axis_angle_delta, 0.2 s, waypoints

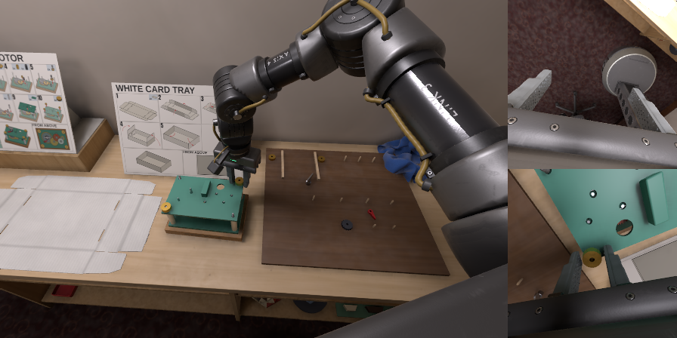R 552 -109 116, 0 0 -100, 59 81 0, 32. L 295 459 312, 0 0 -100, 0 -100 0, 110. Base. Head -17 48. Camera 125 -22 650, 64 -19 -75, -29 -96 0

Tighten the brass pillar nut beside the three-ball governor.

right position: 0.0 -0.1 0.1; gripper: 1.8
left position: 0.0 0.0 0.0
base: 0.0 0.0 0.0
head: -0.1 0.0
